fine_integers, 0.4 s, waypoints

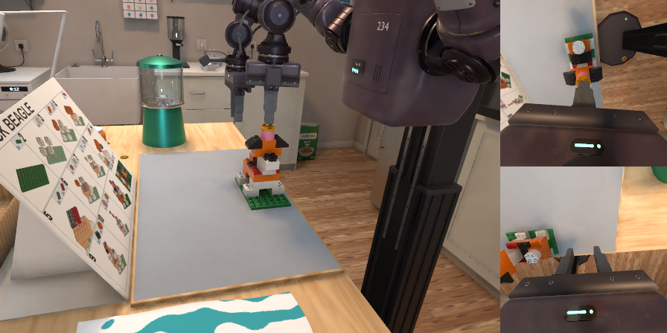R 394 -189 156, 0 0 -100, 1 -100 0, 38. L 368 7 204, -1 0 -100, -97 25 1, 0. Base. Camera 614 698 410, -26 -87 -41, -96 27 5
39447,-18949,15602,31408,80,-42,3844,36849,729,20426,19152,-24840,-48,0,0,0,0

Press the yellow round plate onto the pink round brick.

39452,-18946,15600,31409,78,-40,3844,36873,742,19817,19155,-24848,-20,0,4,-4,-4
